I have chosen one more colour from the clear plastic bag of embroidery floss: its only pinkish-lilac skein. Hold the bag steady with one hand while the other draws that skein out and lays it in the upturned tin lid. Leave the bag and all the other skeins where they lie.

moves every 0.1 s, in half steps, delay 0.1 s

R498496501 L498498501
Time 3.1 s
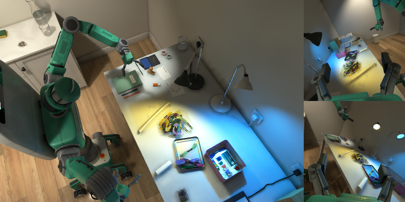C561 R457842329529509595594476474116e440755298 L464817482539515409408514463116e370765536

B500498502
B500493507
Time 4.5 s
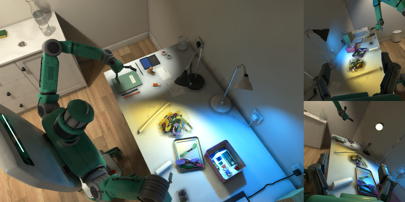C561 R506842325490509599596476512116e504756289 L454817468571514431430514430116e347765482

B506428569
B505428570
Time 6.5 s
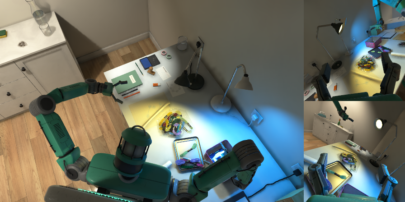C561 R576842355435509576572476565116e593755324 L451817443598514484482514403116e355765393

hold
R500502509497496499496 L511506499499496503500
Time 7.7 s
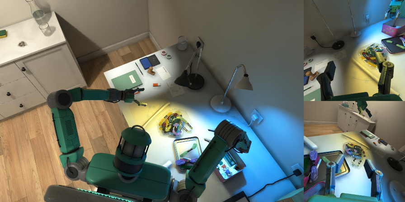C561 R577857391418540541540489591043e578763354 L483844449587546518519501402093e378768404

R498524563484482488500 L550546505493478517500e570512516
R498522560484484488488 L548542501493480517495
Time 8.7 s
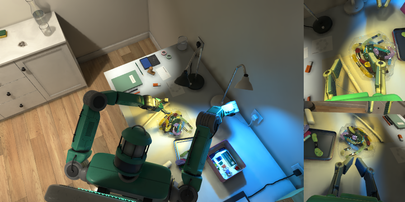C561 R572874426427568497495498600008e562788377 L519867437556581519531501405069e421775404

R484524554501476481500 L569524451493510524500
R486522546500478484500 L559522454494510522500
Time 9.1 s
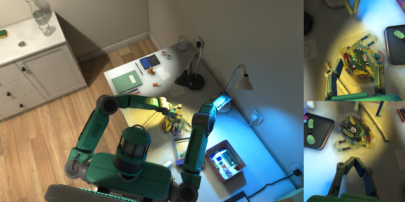C561 R570878435435575486479500598000e559798380 L531872429544589511524500403062e432784404

R494500506 L509500488
L500496496500500500497
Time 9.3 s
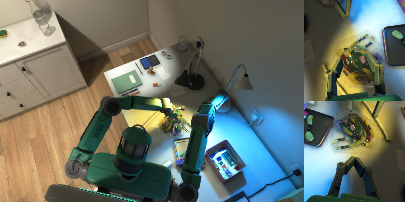C561 R569879437438577485476500597000e559801381 L534873427540591510523500403062e437787402

hold
hold
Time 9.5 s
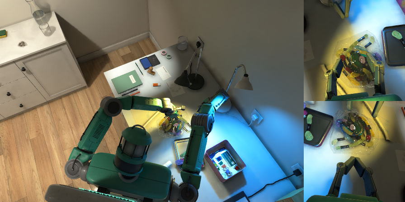C561 R569879437438577485476500597000e559801381 L534873427540591510524500403062e436787402

hold
hold
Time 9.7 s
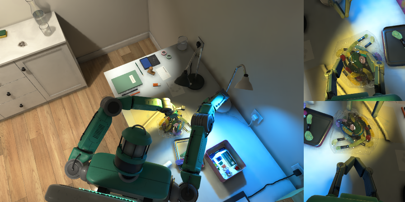C561 R569879437438577485477500597000e559801381 L534873427541591510524500403059e436787402

hold
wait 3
R495494496 L496496497
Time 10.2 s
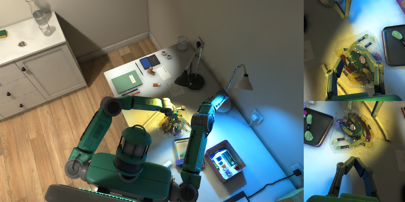C561 R569879437438577485477500597000e559801381 L534873427541591510524500403059e436787402

R494492497 L495494498
R494492497 L495494498
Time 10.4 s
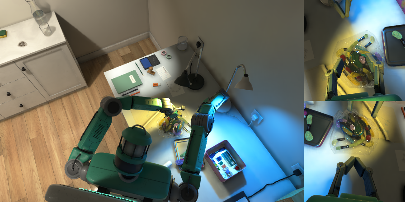C561 R569879437438577485477500597000e558800381 L533872427541591510524500403059e436786402

hold
hold
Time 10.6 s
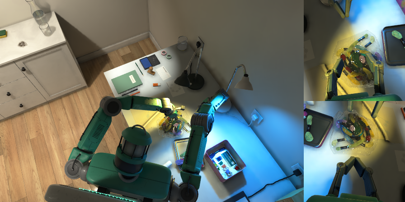C561 R569879437438577485477500597000e558800381 L533872427541591510524500403059e436786402

R497502499499500503500 L502508499
R496508500 L506518499
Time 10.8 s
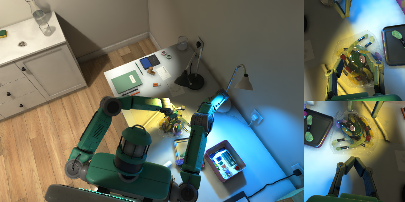C561 R569879437437576485477500597000e559801381 L533873427541591510524500403059e436787403

R496520500498498505500 L511532499
R493526504499496507500 L512538501
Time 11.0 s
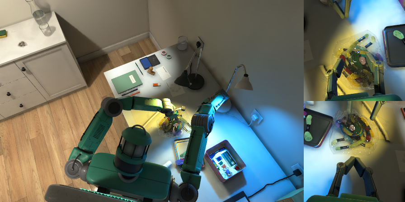C561 R569881437436575484476500597000e560804381 L535876427541591510524500403059e438790403

R491534505498496508500 L508540502
R491534505498496508500 L504538500
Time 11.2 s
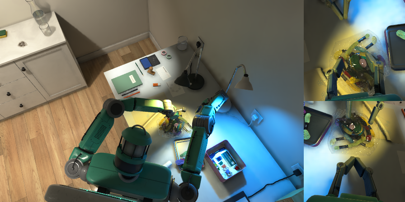C561 R568885438434573482474500597000e562811381 L536881428541591510524500403059e440794403

R491534505498496508500 L504536500
R490530503499498507500 L504532500
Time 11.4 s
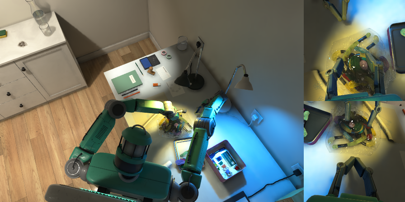C561 R567889439432571480473500596000e565819380 L537886428541591510524500403059e441797403

R493522499499498507500 L504526498
R494510497 L502516499
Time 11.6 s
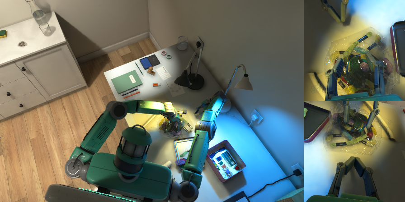C561 R567892440431569479472500596000e568829378 L538889428541591510524500403059e442800403

L499508498
R493494490
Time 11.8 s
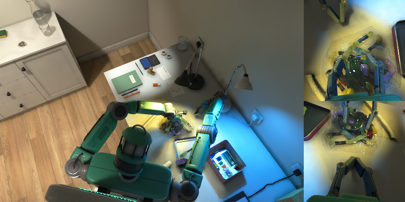C561 R567893440430568479471500596000e569834377 L538890428541591510524500403059e443801403

R493494490
hold
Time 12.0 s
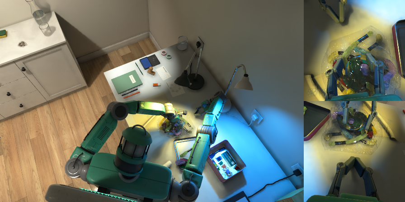C561 R567893440430568479472500596000e569833377 L538890428541591510524500403059e443801403

L497496499
hold
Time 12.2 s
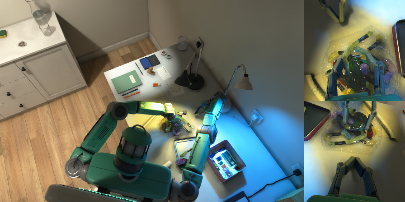C561 R567893440430568480472500596000e569833377 L538890428541591510524500403059e443801403

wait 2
L497496499500500500490
L497496499500500500490
L496496497500500500490
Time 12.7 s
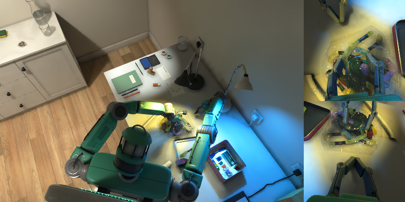C561 R567893440430568480472500596000e569833377 L538890428541591510524500403058e443801403

hold
L499496498502500499490
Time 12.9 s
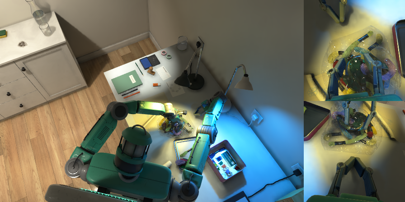C561 R567893440430568479472500596000e569833377 L538890428540591510524500403049e443801403

L499498498502500499490e509506495
Re504520495 L498498496500500500490
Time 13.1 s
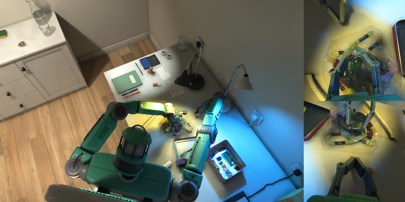C561 R567893440430568479472500596000e569833377 L538890428541591510524501403039e443800402

L498496496499500498490
L497496499499500498490
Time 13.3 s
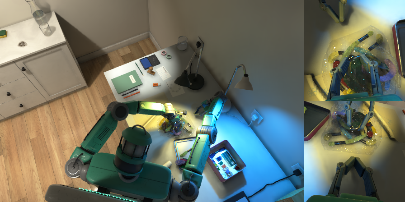C561 R567893440430569479471500596000e569835377 L538890428541591510524500403029e443800402

L496496497500500500490
L496496497500500500490
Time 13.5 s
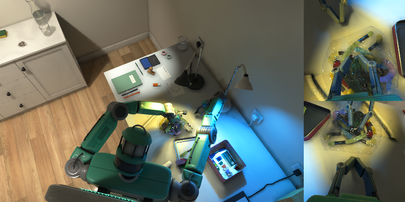C561 R567893441430568479472500596000e569834377 L538890428541591510524500403019e443800402

L498496496500500500490
L497498499500500500494
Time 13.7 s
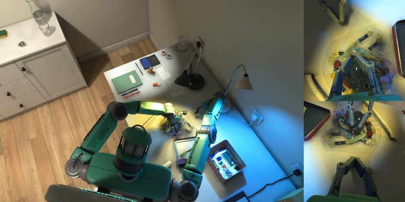C561 R567893440430568479472500596000e569834377 L538890428541591510524500403009e443800402

L497496499500500500495
hold
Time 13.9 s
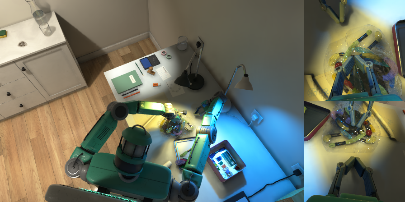C561 R567893440430568479472500596000e569834377 L538890428541591510524500403003e443800402

hold
hold
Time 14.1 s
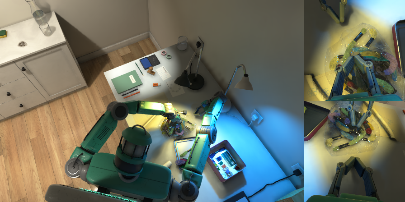C561 R567893440430568479472500596000e569834377 L538890428541591510524500403003e443800402

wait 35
L498498496
Le496526509
Re508516493 Le482542517
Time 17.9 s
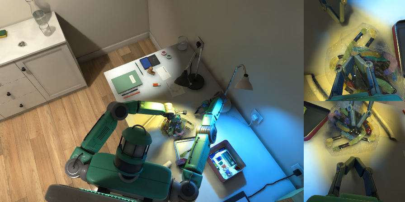C561 R567893440430568479472500596000e569833377 L538890428541591510524500403003e442801403

Le479546520
Le482546517
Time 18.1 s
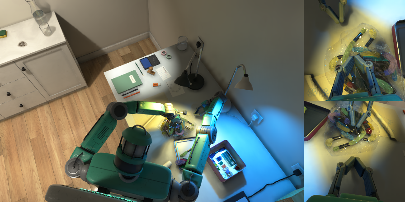C561 R567893441430568479472500596000e569835377 L538890428541591510524500403003e440805405

Le487548514
L495492498501500497500e486534512
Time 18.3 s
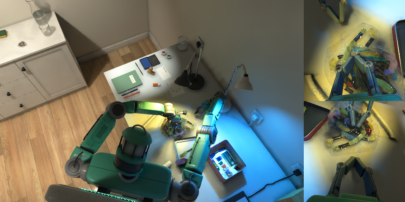C561 R567893440430568480472500596000e569833377 L538890428541591510524500403003e438809407

Re506520494 L496484497502500495500e488514507
L496474497504500491500
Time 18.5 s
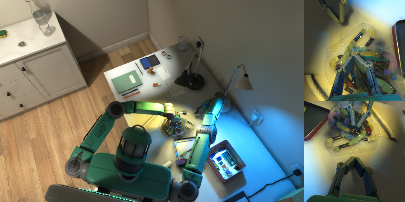C561 R567893441430568480472500596000e569834377 L538890428542590510524500403003e436810408

L496466497506500485500
L495466498506496478500
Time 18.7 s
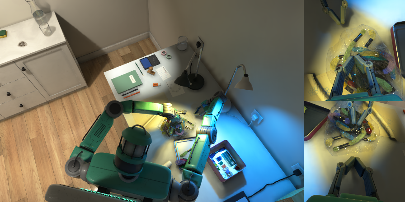C561 R567893441430568479472500596000e569834377 L538887428545588511524501403003e433807409

L494470497508494473500
L495472496508494468500
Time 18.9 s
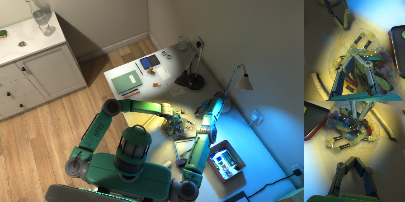C561 R567893440430568479472500596000e569834377 L537884428553584515526501403003e430803410

L497472495508494468500
L495478496505496472500e476500511
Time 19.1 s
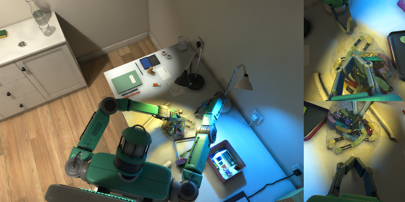C561 R567893440430568479472500596000e569834377 L537881428562577518528501404003e427800411

L496484493505496479500e475520513
Re508518493 L495490496504498486500e482522510
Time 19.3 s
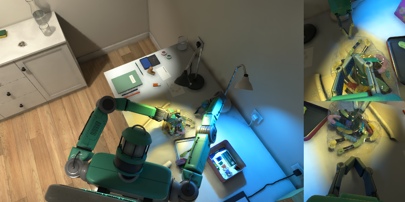C561 R567893440430568479472500596000e568833377 L537879427568570521529500404003e424802413

L498494496
hold
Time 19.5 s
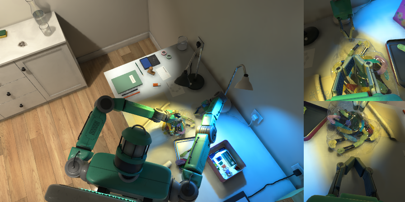C561 R567893441430568479472500596000e569835376 L537878427571567522530500405003e422803413

hold
hold
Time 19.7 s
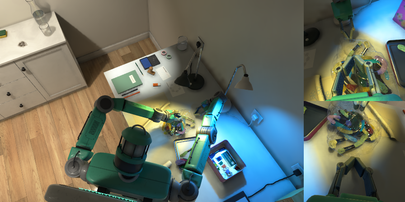C561 R567893440430568479472500596000e569835376 L537878427571567522530500404003e423803413

hold
R493494492500502500500 L497498495
R492494493e497492504 L496498493
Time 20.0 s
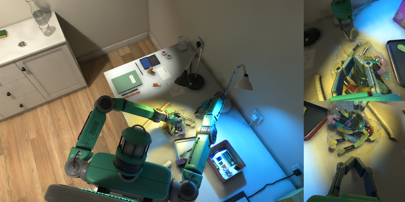C561 R567893441430568480472500596000e569835376 L537878427571567522530500404003e423803413

R489494497500506500500e493478508 L497498490
R487492498500508500500e490472510 L497498486
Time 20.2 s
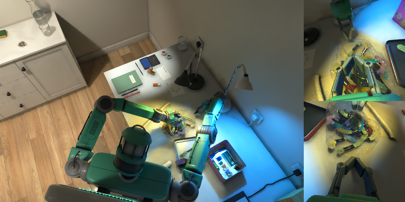C561 R567894441429568481474500597000e568832378 L537879426571567522530500404003e422803413

R489492497500508500500 L496500484
R490494499502508499500 L497500486
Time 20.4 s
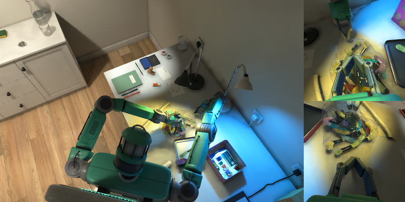C561 R566893441428568483477500597000e567828379 L537879425571567522530500404003e422804414

R491496500502506499500 L498498488
R492494498499504498500
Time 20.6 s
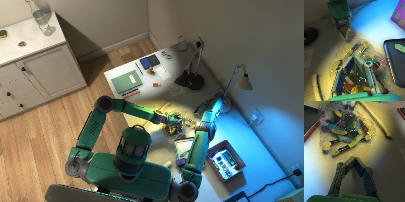C561 R565893442428568485479499598000e566825379 L537879424571567522530500405003e422804414

L497498495
hold
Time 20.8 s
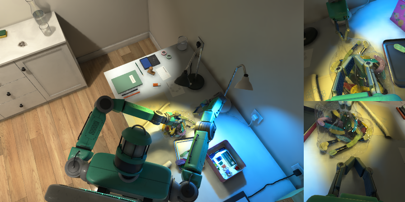C561 R565893442428568485480500598000e566825380 L537879423571567522530500405003e422805414

hold
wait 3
R495494491
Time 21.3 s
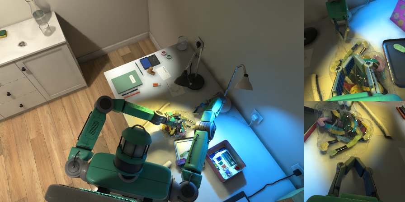C561 R565893442428568485480500598000e566825380 L537879423571567522530500404003e422805414

hold
hold
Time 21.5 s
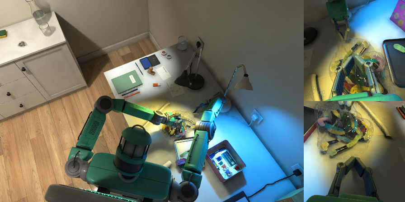C561 R565893442428568485480500598000e565823380 L537879423571567522530500404003e422805414

hold
R488494491499496503500
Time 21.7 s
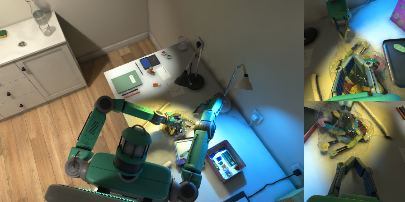C561 R565893442428568485480500598000e565823380 L537879423571567522530500404003e422805414

R478492485499492507500
R466492480499488510500
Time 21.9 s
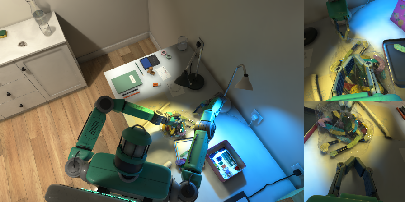C561 R564893441428567484478500598000e565824380 L537879423571567522530500404003e422805414

R462490475498484513500
R460488472496480514500
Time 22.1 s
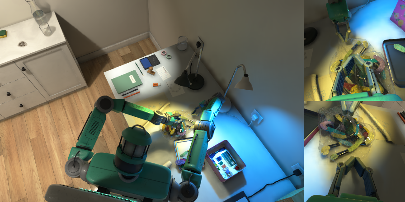C561 R560892439426564480473500596000e563824381 L537879423571567522530500404003e422805414

R460488469496478514500
R462488468495480512500
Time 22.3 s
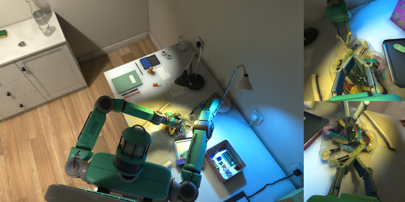C561 R556892437424560473466500594000e562825381 L537879423571567522530500404003e422805414

R464488467497482506500
R468488467497484504500
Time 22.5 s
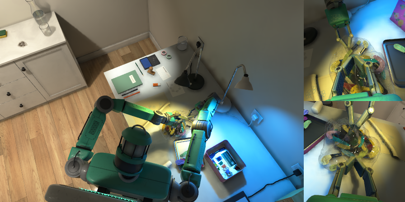C561 R553891434424556466459500591000e559823382 L537879423571567522530500404003e422805414

R470488466499486503500
R474490469500488500500
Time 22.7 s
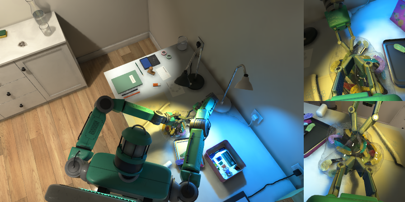C561 R550890430426555462454500589000e556818383 L537879423571567522530500404003e422805414

R475492470503488496500
R476494472503490494500
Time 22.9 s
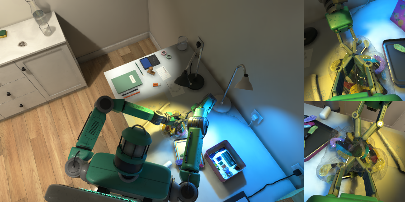C561 R547890427428555459451500587000e552814384 L537879423571567522530500404003e422805414

R477492474503490494500
R478494476503492494500e469480506
